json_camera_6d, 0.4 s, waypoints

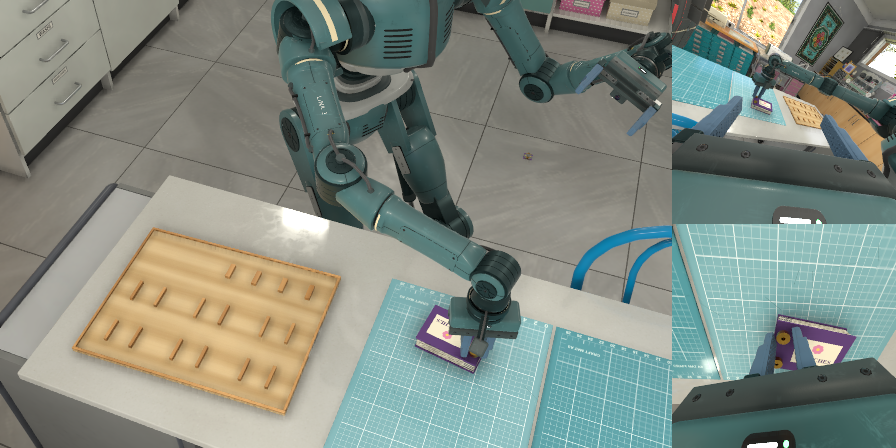R 241 219 1274, -2 67 74, -100 -6 4, 24. L 502 -215 1350, -65 60 -46, -73 -67 17, 110. Base. Camera 1136, 0 -67 -74
{"right": {"position": [0.241, 0.219, 1.274], "rotation": [-0.072, 0.739, -0.669, -0.997, -0.064, 0.037], "gripper": 0.024}, "left": {"position": [0.502, -0.215, 1.350], "rotation": [0.206, -0.442, -0.873, -0.727, -0.666, 0.166], "gripper": 0.110}, "base": [0.000, 0.000, 0.000]}

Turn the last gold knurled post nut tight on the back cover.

{"right": {"position": [0.241, 0.219, 1.274], "rotation": [0.703, 0.536, -0.467, -0.711, 0.519, -0.475], "gripper": 0.024}, "left": {"position": [0.502, -0.215, 1.349], "rotation": [0.205, -0.443, -0.873, -0.727, -0.666, 0.167], "gripper": 0.110}, "base": [0.000, 0.000, 0.000]}
